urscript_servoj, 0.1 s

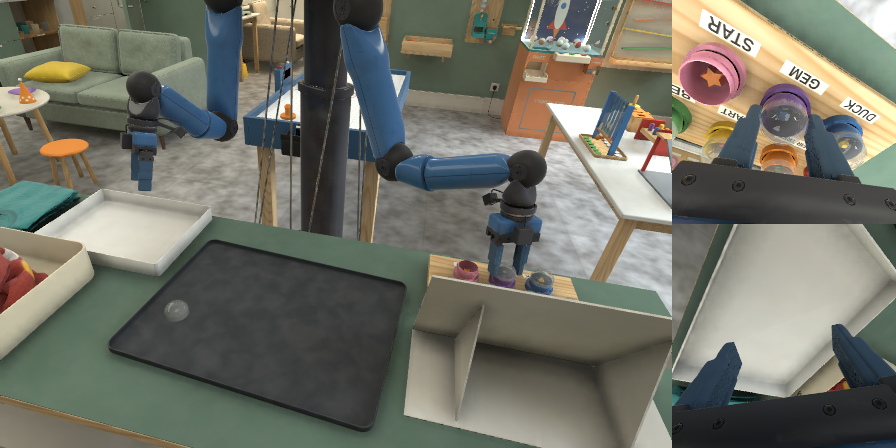R joints -10 5 125 0 -112 35, 478 -145 134, 31 5 -95, 39 90 18, 94. L joints 80 19 94 7 -105 -38, 189 694 68, 13 12 -98, -64 77 0, 46. Torso joints 665. Base. Camera 994 745 625, -71 -44 -55, -55 84 4
servoj([-0.1753, 0.0847, 2.1841, -0.0003, -1.9523, 0.6119]) # right
rq_move(0) # right
servoj([1.3991, 0.3277, 1.6458, 0.1176, -1.8322, -0.6633]) # left
rq_move(129) # left
set_torso([0.665])
set_base([0.000, 0.000, 0.0000])

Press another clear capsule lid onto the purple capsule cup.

servoj([-0.1743, 0.0846, 2.1848, 0.0003, -1.9527, 0.6113]) # right
servoj([1.3976, 0.3288, 1.6439, 0.1123, -1.8370, -0.6653]) # left
rq_move(89) # left
set_base([0.000, 0.000, -0.0001])
